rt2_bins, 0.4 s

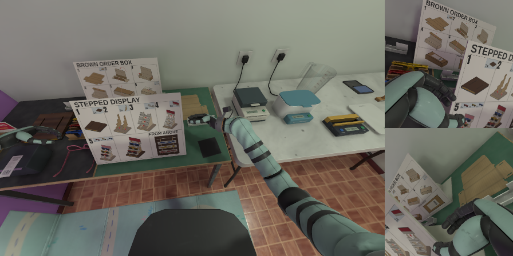R 522 8 892, -14 99 0, 86 12 -50, 24, tips 13 21 105, 18 57 105, 4 57 105. L 401 494 937, 0 -88 -47, -92 -18 34, 23, tips 13 -21 105, 18 -56 106, 4 -57 105. Base. Head 0 45. Camera 151 2 1341, 59 0 -81, 0 -100 0

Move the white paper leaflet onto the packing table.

0 128 143 127 128 128 128 188 128 127 129 128 130 129 128 127 128 151 136 107 55 147 148 186 128 129 129 128 125 129 128 128 129 128 128 128 128 128
